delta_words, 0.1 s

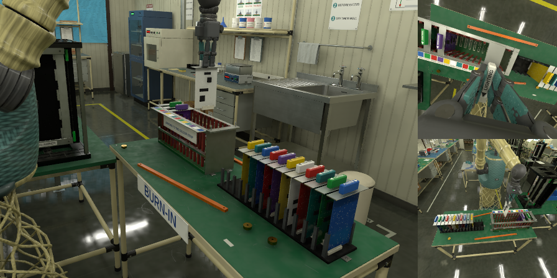R -3 117 1293, 0 100 -1, 54 -1 -84, 12. Base. Camera 538, 1 32 95, 100 -4 0

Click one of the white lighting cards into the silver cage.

R left 32 away 57 tipaway 0 close 12 B500500500
